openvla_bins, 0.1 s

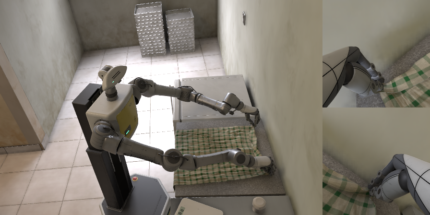R 593 346 1605, 51 68 53, 86 -40 -31, 0, tips 17 44 134, 27 53 135, 5 52 134, -11 51 132. L 611 106 1905, 39 80 46, -88 16 46, 0, tips 17 -40 134, 26 -51 135, 8 -50 135, -11 -51 132. Camera 1367, -11 -78 -62

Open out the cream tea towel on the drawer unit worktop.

128 128 128 128 128 128 1 128 128 128 128 128 128 128 128 128 128 128 128 128 128 128 128 128 128 0 128 128 128 128 128 128 128 128 128 128 128 128
